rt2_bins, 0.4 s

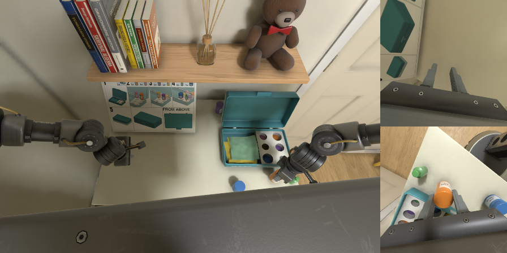R 275 -400 869, 0 0 -100, -62 78 0, 41. L 436 221 886, 37 -4 -93, -93 7 -37, 32. Base. Head -6 60. Camera 116 -7 1619, 49 -5 -87, -10 -99 0

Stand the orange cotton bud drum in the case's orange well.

0 143 122 182 128 127 155 179 128 128 128 128 128 128 180 128 128 128 128 128
